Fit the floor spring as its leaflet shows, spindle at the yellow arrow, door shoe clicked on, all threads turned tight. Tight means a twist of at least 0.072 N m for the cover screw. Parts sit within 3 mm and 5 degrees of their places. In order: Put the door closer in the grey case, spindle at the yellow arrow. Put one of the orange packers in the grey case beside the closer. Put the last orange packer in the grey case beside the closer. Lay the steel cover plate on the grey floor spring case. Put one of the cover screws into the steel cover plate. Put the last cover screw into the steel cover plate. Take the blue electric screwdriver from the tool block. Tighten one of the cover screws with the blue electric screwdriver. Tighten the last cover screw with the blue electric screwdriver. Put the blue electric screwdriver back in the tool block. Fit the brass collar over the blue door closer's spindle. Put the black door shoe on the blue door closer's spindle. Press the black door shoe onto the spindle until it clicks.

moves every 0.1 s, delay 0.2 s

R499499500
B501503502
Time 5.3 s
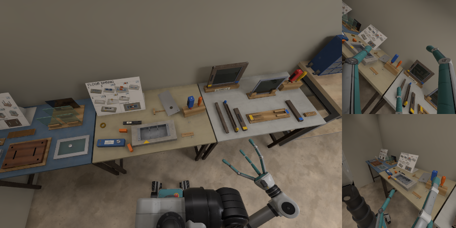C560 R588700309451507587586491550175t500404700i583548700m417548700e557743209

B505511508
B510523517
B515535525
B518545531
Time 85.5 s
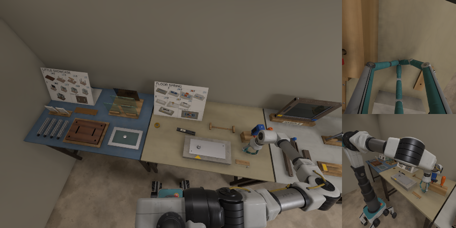C560 R641787334500600500460500409004t500493699i508504699m492504699e640668257

R499497499
R499494499
R499489499
R497484499501501502500
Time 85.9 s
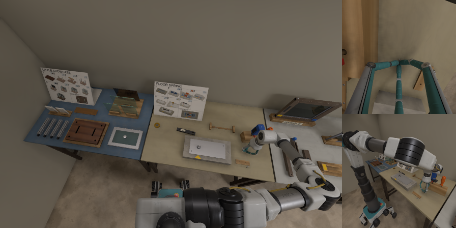C560 R641787334500600500460500409004t500493699i507505699m492504699e640668257

R490477500502503506500
R483473501504506511500
R475473502505508516500
R471477502505509519500
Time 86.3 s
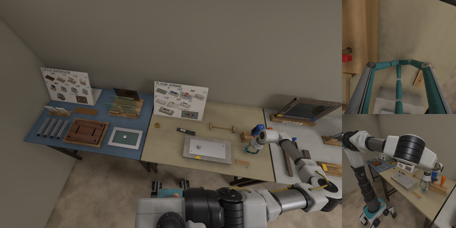C560 R639782335496600501458500409003t500493700i507505699m492504699e640663255

R469481502505510521500
R470485502505510522500
R470487503504510523500
R472489503504510523500
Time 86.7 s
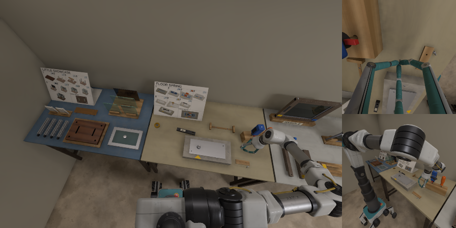C560 R630775336479597507450496413003t500493700i507505699m492504699e641659253

R472490503503510523500
R471492503503510523500
R469493503502509523500
R467494503502509523500
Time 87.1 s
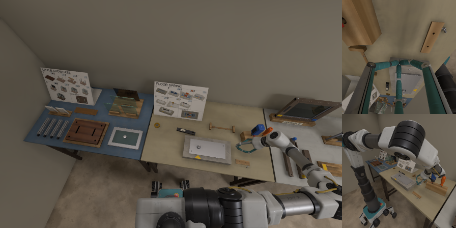C560 R619771338456588515443486419003t500493700i507505699m492504699e641658251

R464496504501508523500
R463498504501508522500
R465502503500506519500
R470505503500505515500m503500499
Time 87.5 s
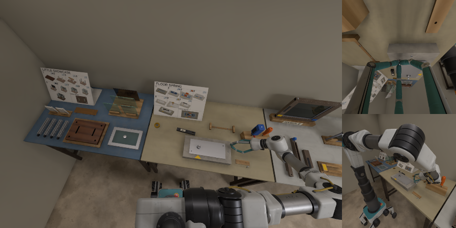C560 R607768340436574522441472425003t500493700i507505699m492504699e641660251

R480506501500503510500
R488506500
hold
Rm503499499
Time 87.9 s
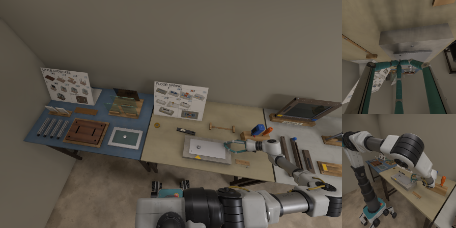C560 R596769341424560527443460428003t500493699i507505699m493505699e640667253

hold
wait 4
R500500499502499500500
R501502499505497499500
R501504499507495498500m503498499
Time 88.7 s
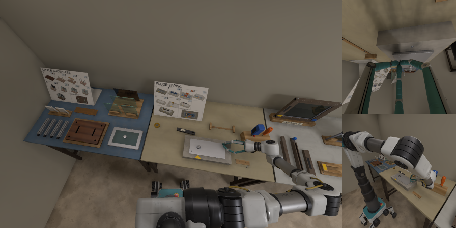C560 R595770341424559527443460428003t500493699i507505699m493505699e640668253

R501504499507495497500
R501504499505496498500
R500503498
hold
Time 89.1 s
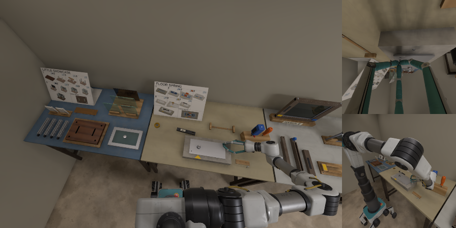C560 R596772341424559527446465424003t500493700i507505699m492504699e640669253

R499500499
hold
hold
hold
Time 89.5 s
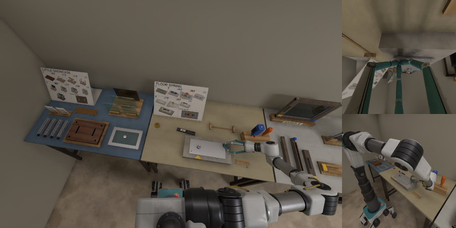C560 R596773341424559527447467422003t500493700i507505699m492504699e640670253

R499499499
R499500499
R499501499
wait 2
R499500499
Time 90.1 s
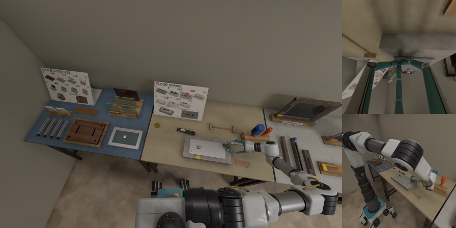C560 R596773341424559527447467422003t500493700i507505699m492504699e639670254

hold
hold
hold
R500499498
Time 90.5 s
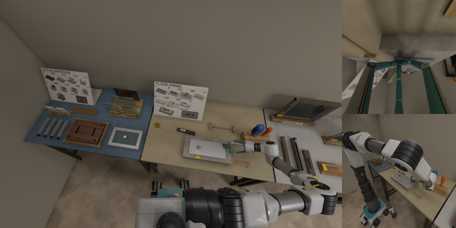C560 R596773341424559527447467422003t500493700i507505699m492504699e639671254

R501499497
R502499497
R503499497m503500499
Rm503499499
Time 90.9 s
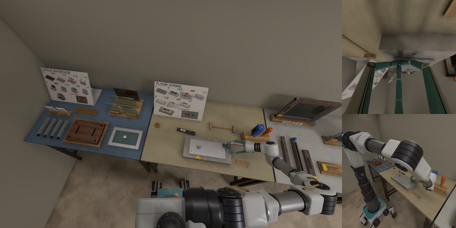C560 R596774341424559527447467422003t500493699i506505699m492504699e639671254

Ri499498500m502499500
R499498499
hold
Rt500502499
Rm502499499
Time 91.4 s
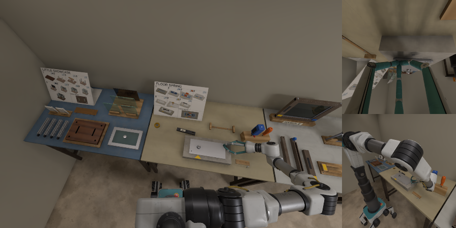C560 R597774341424559527447467422000t500494699i506504699m494504699e639670254

hold
Rt500501500
Rt500498500i501500500m499500500
Rt500495500i504502500m496502500
Rt500493500i506503500m495503500
Ri506503501
Ri506502501
Ri506502502
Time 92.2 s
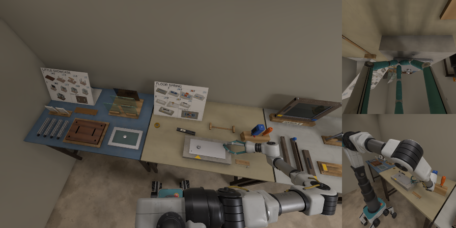C560 R597773341424559527447467422009t500488699i508506698m490506699e639670254

Rt500499501
Rt500499501i506501502
Ri507501502
Ri507501502
Rt500499500
Rt500498500i508501502m499501500
R501492497500500498500i509501502
R504480495499501496500t500498500i510502502
R508475491498502491500
R511477486496503485500t500501500i500501500
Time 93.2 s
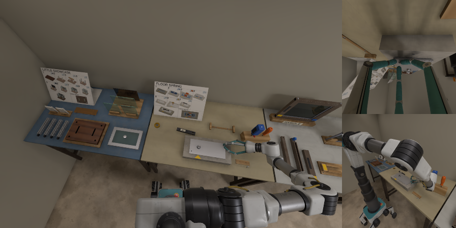C560 R598773341424559527447467422015t500485700i511507699m488507699e640670253

R512485483495504481500t500501500i495499499
R512490482494504479500i494499499
R511494483494505478500i496499499
R511495483495505478500
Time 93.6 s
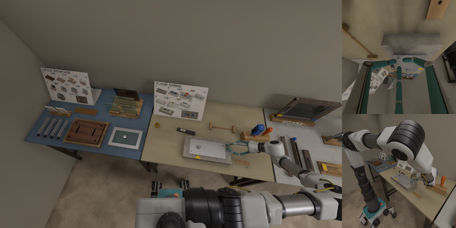C560 R602767336436572527439474426018t500486700i515508700m488507699e641652249

R510497484495506478500
R510497484495506478500
R510498484495506478500
R511498484495506478500
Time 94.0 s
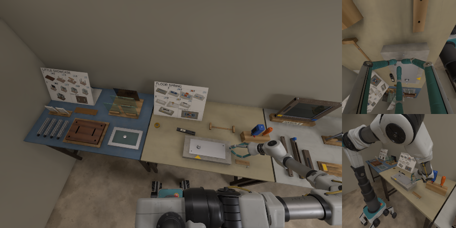C560 R608767331458587525429486431016t500485700i513508700m488507699e640639248

R511499483496507478500
R512500482496508478500e477451553
R512501482497508479500e466450571
R510501483497507482500e452454589
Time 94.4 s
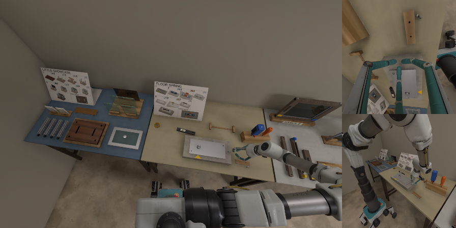C560 R613767326480595522423499436016t500486700i513508700m488507699e637628254

R508502482497507485500e434464608
R510505477497508485500e420483617
R516508471498510484500e429506599
R525509465499510485500e464519555
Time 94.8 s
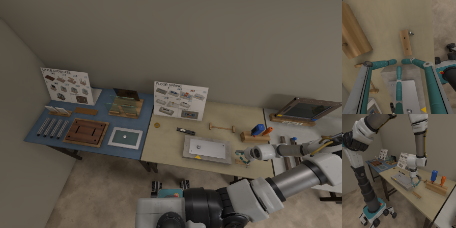C560 R619768320504598520419515443016t500485700i513508700m488507699e621610284

R533508463501509489500e501520513
R531507467502507493500e524515487
R524506474501505497500e530510476
R513504485e523506480
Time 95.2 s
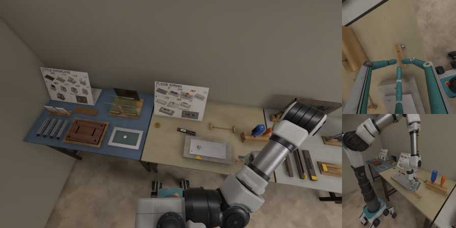C560 R630771308522596516416527453016t500485700i513508700m488507699e607613306

R505501493
R500499497
hold
hold
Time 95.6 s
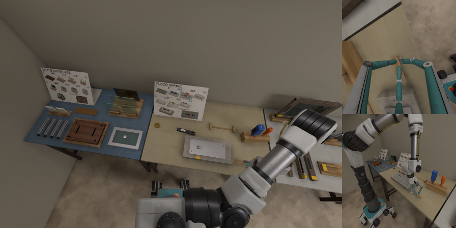C560 R634773303524596516415529456016t500486700i513508700m488507699e611614303

hold
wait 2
R498498499
R498497498500501501500
R497495497501501502500
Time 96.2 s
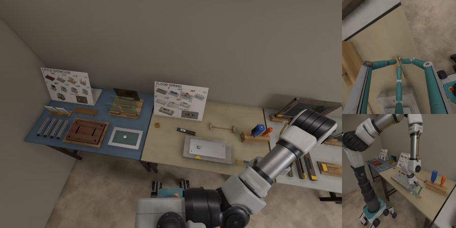C560 R634773303524596516415529456016t500486700i513508700m488507699e611614303

R497493496501502503500
R496492494501502503500e512493479
R495491494500503504500e512491477
R494490492500503505500e513490473
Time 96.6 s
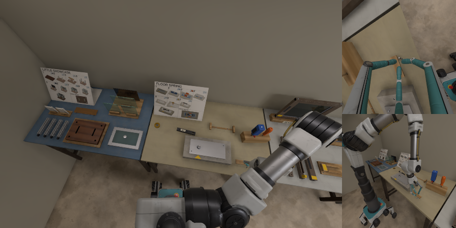C560 R634772302522596516414527457016t500486700i513508700m488507699e612612300

R493489490500504506500e516489466
R492489488499504507500e518489460
R491489487499504507500e520491455
R491490486499504507500e521493452
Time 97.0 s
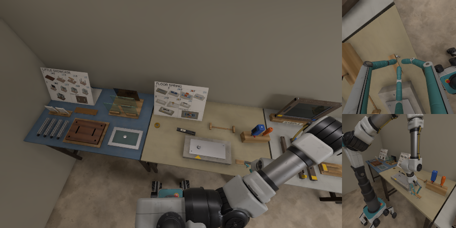C560 R632769300517597516411522460016t500486700i513508700m488507699e615608293

R490492484499504507500e522496449
R490494483498503507500
R490496483498503506500
R490498483498502505500e522508445
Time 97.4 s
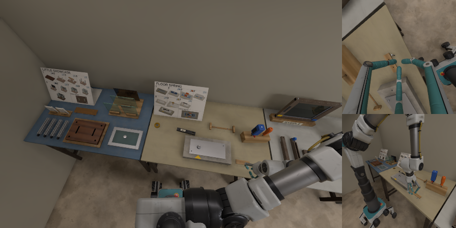C560 R628766295509599514407513465016t500486700i513508700m488507699e621604276

R489500484498502504500e521513446
R491502486497501503500e522518445
R493505487497501502500e521523446
R494507490e520526451
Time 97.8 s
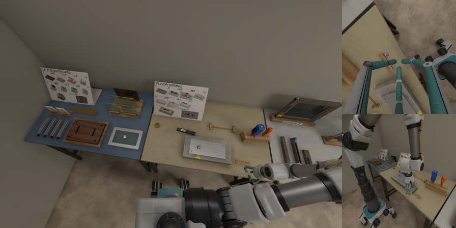C560 R625765290504599512406508466016t500486700i513508700m488507699e625605264

R495509494498500499500e518529457
R498509498499500498500e516531463
R500509502499500496500e514532469
R502509506500500495500e512532474
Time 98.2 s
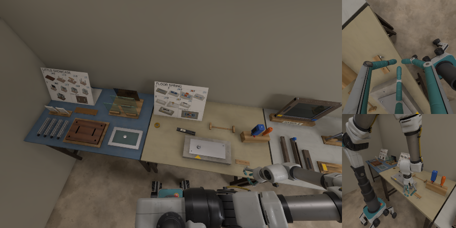C560 R624768287503600509406506467016t500486700i513508700m488507699e631612248

R504509510501500494500e511532480
R506508513501500493500e510531484
R508506515502500493500e508529489
R508504517502500493500e507527491
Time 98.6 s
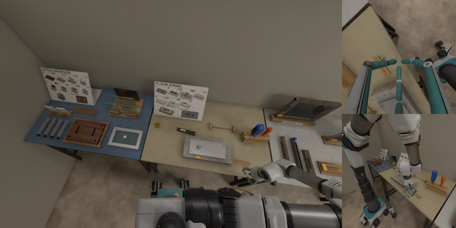C560 R626772290509599510406512467016t500485700i513508700m488507699e636624237

R508503518503500493500e506525494
R508501518503500493500e505522496
R507500518503500493500e505519497
R507499516503501493500e504517500
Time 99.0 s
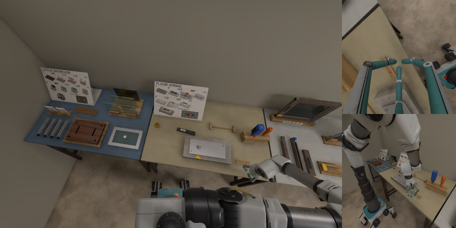C560 R629773295516598512408519467016t500485700i513508700m488507699e637630235

R505498514503501494500e503514501
R504498510e502509500
R502498507501500497500
hold
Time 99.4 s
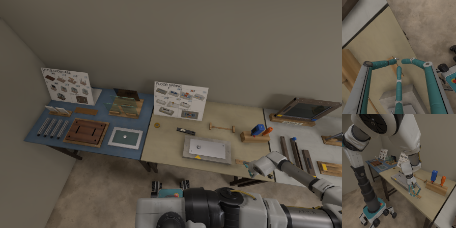C560 R632773301523596515409527469016t500486700i513508700m488507699e639637234

hold
hold
R499499500
hold
